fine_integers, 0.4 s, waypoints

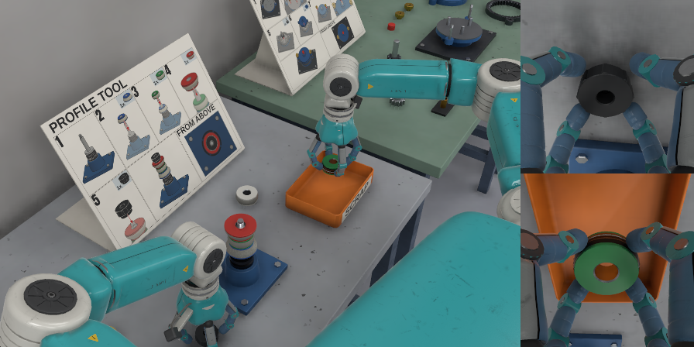R 495 -374 87, 0 0 -100, -85 53 0, 43, tips 0 -28 122, 27 0 122, 0 28 122, -29 0 122. L 402 72 19, -1 0 -100, 45 89 -1, 47, tips 0 31 123, 30 0 122, 0 -30 122, -28 0 122. Base. Camera -130 463 950, 54 -53 -65, -70 -71 0
49531,-37352,8722,-15248,27453,-46,4293,0,-2824,12216,2744,0,12224,0,2809,12233,-2889,0,12224,40176,7237,1913,-7213,-30514,66,4721,0,3083,12251,2972,0,12212,0,-2978,12199,-2811,0,12206,0,0,0

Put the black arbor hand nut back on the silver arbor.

49535,-37342,8806,-15247,27451,-48,2794,0,-1637,11805,1143,-400,11623,0,1201,11630,-1090,-400,11524,40118,7238,1873,-7078,-30535,70,2904,0,2147,12282,2078,0,12271,0,-2095,12258,-2100,0,12256,3,0,-4
